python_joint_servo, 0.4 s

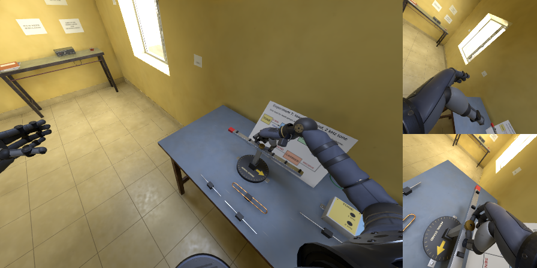R joints 11 53 -5 95 67 -66 -22, 520 -400 195, -1 0 -100, 88 47 0, 12, tips 17 28 106, 18 65 108, 7 44 66, -10 40 59, -21 40 54. L joints 1 29 40 130 81 -69 65, 456 317 492, 42 -90 -11, -90 -43 4, 96, tips 15 12 123, 21 -106 124, 4 -106 125, -13 -107 122, -28 -104 102. Torso joints 882. Base. Head -12 45. Camera 129 -17 755, 69 -14 -71, -21 -98 0
right.servo_j([0.197, 0.918, -0.094, 1.658, 1.176, -1.147, -0.389])
right.gripper.move(0.012)
right.move_thumb(0.017, 0.028, 0.106)
right.move_index(0.018, 0.065, 0.108)
right.move_middle(0.007, 0.044, 0.066)
right.move_ring(-0.010, 0.040, 0.059)
right.move_little(-0.021, 0.040, 0.054)
left.servo_j([0.017, 0.514, 0.697, 2.264, 1.408, -1.200, 1.128])
left.gripper.move(0.096)
left.move_thumb(0.015, 0.012, 0.123)
left.move_index(0.021, -0.106, 0.124)
left.move_middle(0.004, -0.106, 0.125)
left.move_ring(-0.013, -0.107, 0.122)
left.move_little(-0.028, -0.104, 0.102)
torso.move(0.882)
base.move(0.000, 0.000, 0.000)
head.move(-0.208, 0.793)

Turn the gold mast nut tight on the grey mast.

right.servo_j([0.144, 0.676, -0.023, 1.891, 0.373, -1.403, 0.574])
right.gripper.move(0.000)
right.move_thumb(0.018, 0.033, 0.105)
right.move_index(0.019, 0.059, 0.106)
right.move_middle(0.007, 0.045, 0.063)
right.move_ring(-0.011, 0.042, 0.056)
right.move_little(-0.021, 0.041, 0.051)
left.servo_j([0.018, 0.514, 0.695, 2.264, 1.405, -1.199, 1.129])
